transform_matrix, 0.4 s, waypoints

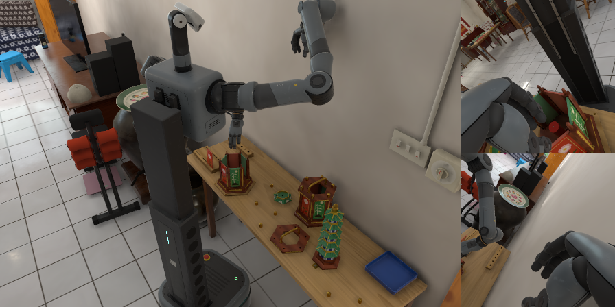R 520 -222 750, 1 -1 -100, 40 92 0, 38, tips 17 20 123, 26 74 125, 6 74 124, -13 40 67. L 394 75 216, -5 2 -100, 82 57 -3, 20, tips 16 -29 124, 25 -65 124, 6 -65 124, -13 -40 66. Base. Camera -812 -993 1345, 60 54 -59, 65 -76 -4
right matrix: -0.916 0.401 0.006 0.520 0.401 0.916 -0.005 -0.222 -0.008 -0.003 -1.000 0.750; gripper: 0.038; thumb: 0.017 0.020 0.123; index: 0.026 0.074 0.125; middle: 0.006 0.074 0.124; ring: -0.013 0.040 0.067
left matrix: -0.568 0.821 -0.052 0.394 0.821 0.570 0.023 0.075 0.049 -0.030 -0.998 0.216; gripper: 0.020; thumb: 0.016 -0.029 0.124; index: 0.025 -0.065 0.124; middle: 0.006 -0.065 0.124; ring: -0.013 -0.040 0.066
base: 0.000 0.000 0.000

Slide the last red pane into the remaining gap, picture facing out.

right matrix: -0.916 0.401 0.007 0.519 0.401 0.916 -0.006 -0.221 -0.009 -0.003 -1.000 0.750; gripper: 0.037; thumb: 0.016 0.020 0.123; middle: 0.006 0.073 0.124; ring: -0.013 0.040 0.066
left matrix: -0.920 0.392 -0.031 0.383 0.392 0.920 0.012 0.118 0.033 -0.001 -0.999 0.216; index: 0.025 -0.066 0.125
